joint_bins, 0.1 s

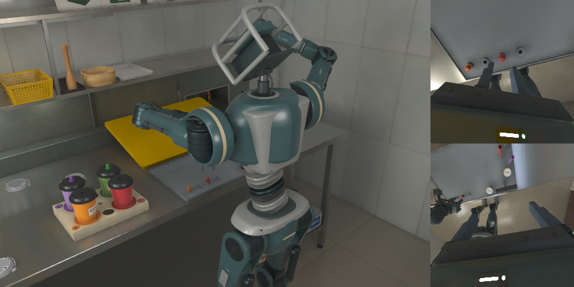R joints 130 62 -100 98 -67 113 -141, 401 -338 434, 0 0 -100, 0 -100 0, 110. L joints 89 8 -111 98 86 -69 62, 377 -25 89, 0 0 -100, -48 -88 0, 36. Torso joints 491. Base. Camera -814 840 902, 72 -55 -43, -61 -79 -2

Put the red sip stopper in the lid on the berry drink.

128 128 128 128 128 128 128 255 126 127 127 127 127 129 128 83 128 128 128 128
